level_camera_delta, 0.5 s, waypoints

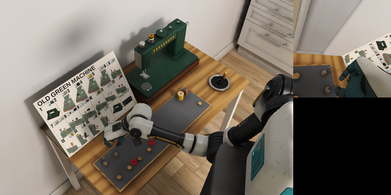R -133 1121 604, -7 100 -1, -99 -7 -9, 7, tips 15 31 124, 15 62 126, 6 44 75, -10 40 66, -22 39 60. Base. Camera 1222, 0 80 61, 100 0 0

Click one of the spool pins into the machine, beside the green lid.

R501562501500500500499i500501500m500500499r500500500l500500500 B500500500
